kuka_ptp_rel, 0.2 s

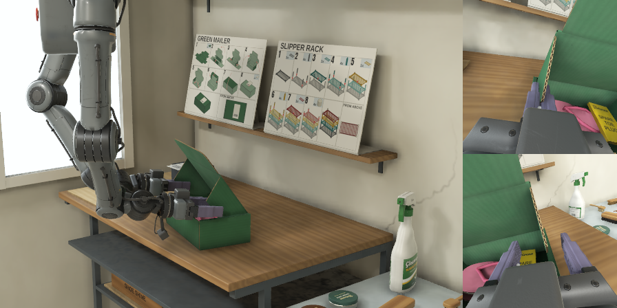R joints -3 10 -78 61 71 7 37, 340 -45 114, 98 14 -14, 14 -99 -2, 71. L joints -29 6 -34 75 53 29 25, 298 190 114, 97 19 -13, 20 -98 2, 6. Torso joints 681. Base. Camera -10 -1869 695, 21 95 -23, 98 -22 0

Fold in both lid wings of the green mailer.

R: PTP_REL {A1 -0.55, A2 -0.02, A3 0.69, A4 0.21, A5 -0.32, A6 0.67, A7 -0.37}
L: PTP_REL {A1 0.01, A2 -0.03, A3 0.01, A4 -0.07, A5 0.00, A6 0.04, A7 0.03}
L: GRIP(0.2)
